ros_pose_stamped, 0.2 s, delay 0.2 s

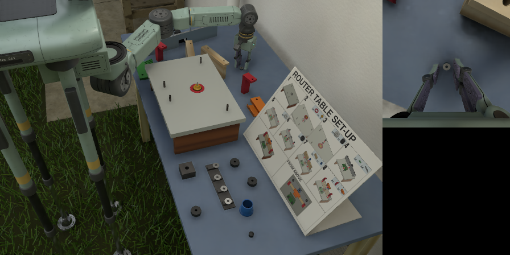R 828 221 29, 0 0 -100, -61 79 0, 30. Base. Camera 187 -1051 1030, 21 67 -71, 96 -29 1
pose: {position: {x: 0.8281, y: 0.2206, z: 0.0292}, orientation: {x: 0.321, y: -0.947, z: -0.001, w: 0.001}}
gripper: {position: 0.0303}
base: {forward: 0.0000, left: 0.0000, turn_left: 0.000}

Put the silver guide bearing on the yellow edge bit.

pose: {position: {x: 0.8278, y: 0.2203, z: 0.0187}, orientation: {x: 0.321, y: -0.947, z: 0.002, w: -0.003}}
base: {forward: -0.0001, left: 0.0000, turn_left: 0.000}
